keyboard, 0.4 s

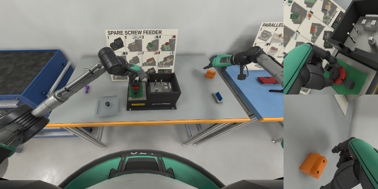R 477 445 538, 32 82 47, -91 12 40, 63, tips 15 -7 124, 15 100 126, 6 43 74, -10 40 66, -21 39 59. L -33 384 356, 0 100 2, -48 1 -88, 2, tips 0 -34 125, 30 -59 126, 6 -44 73, -10 -42 64, -21 -40 58. Base. Head 0 52. Camera 1414, 0 80 60, 100 0 0

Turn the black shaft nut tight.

L> z14 thumb 16 9 0 index -15 -9 0
